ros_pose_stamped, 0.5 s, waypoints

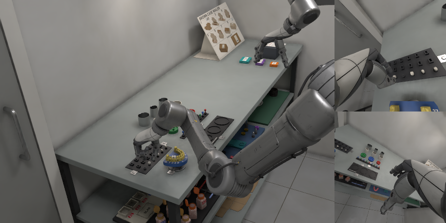R 515 -250 308, 0 0 -100, 100 0 0, 104, tips 9 -10 133, 25 112 135, 7 113 135, -11 113 131. L 731 236 41, 0 0 -100, -85 -53 0, 6, tips 16 -34 134, 17 -66 135, 7 -47 80, -11 -43 71. Base. Camera -137 938 843, 64 -60 -48, -72 -69 -8
right_pose: {position: {x: 0.5150, y: -0.2496, z: 0.3080}, orientation: {x: -0.707, y: -0.707, z: 0.000, w: 0.001}}
right_gripper: {position: 0.1037}
right_thumb: {thumb_x: 0.0088, thumb_y: -0.0100, thumb_z: 0.1331}
right_index: {index_x: 0.0249, index_y: 0.1122, index_z: 0.1349}
right_middle: {middle_x: 0.0065, middle_y: 0.1127, middle_z: 0.1353}
right_ring: {ring_x: -0.0114, ring_y: 0.1131, ring_z: 0.1313}
left_pose: {position: {x: 0.7307, y: 0.2363, z: 0.0414}, orientation: {x: 0.876, y: -0.483, z: 0.000, w: 0.002}}
left_gripper: {position: 0.0063}
left_thumb: {thumb_x: 0.0159, thumb_y: -0.0342, thumb_z: 0.1340}
left_index: {index_x: 0.0168, index_y: -0.0664, index_z: 0.1354}
left_middle: {middle_x: 0.0070, middle_y: -0.0470, middle_z: 0.0798}
left_ring: {ring_x: -0.0105, ring_y: -0.0435, ring_z: 0.0711}
base: {forward: 0.0000, left: 0.0000, turn_left: 0.000}

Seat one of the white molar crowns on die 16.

right_pose: {position: {x: 0.5150, y: -0.2494, z: 0.3080}, orientation: {x: -0.707, y: -0.707, z: 0.001, w: 0.000}}
left_pose: {position: {x: 0.7311, y: 0.2368, z: 0.0253}, orientation: {x: 0.876, y: -0.483, z: 0.000, w: -0.001}}
left_gripper: {position: 0.0065}
left_thumb: {thumb_x: 0.0158, thumb_y: -0.0331, thumb_z: 0.1346}
left_index: {index_x: 0.0167, index_y: -0.0669, index_z: 0.1355}
left_middle: {middle_x: 0.0070, middle_y: -0.0470, middle_z: 0.0794}
left_ring: {ring_x: -0.0105, ring_y: -0.0435, ring_z: 0.0707}
base: {forward: 0.0000, left: 0.0001, turn_left: 0.000}
